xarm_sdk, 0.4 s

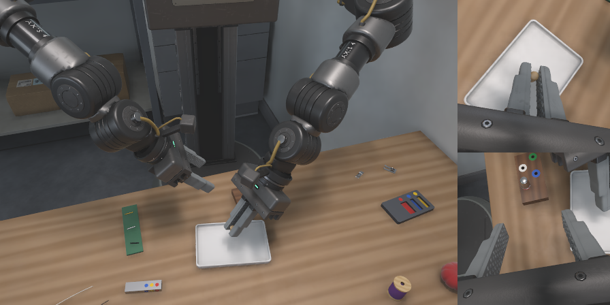R 560 -91 118, -9 64 -76, 99 12 -1, 62. L 659 -45 59, 23 -57 -79, -93 -37 0, 9. Camera 1049 -129 650, -71 13 -69, 17 98 1
right.set_servo_cartesian([560.0, -90.9, 117.6, -179.5, -40.4, 96.8])
right.set_gripper_position(476)
left.set_servo_cartesian([659.3, -44.5, 58.9, 180.0, -38.0, -68.0])
left.set_gripper_position(66)

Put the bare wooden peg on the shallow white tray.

right.set_servo_cartesian([560.2, -90.1, 117.4, -179.5, -40.2, 96.8])
left.set_servo_cartesian([660.6, -45.3, 51.8, 180.1, -38.0, -68.0])
left.set_gripper_position(0)
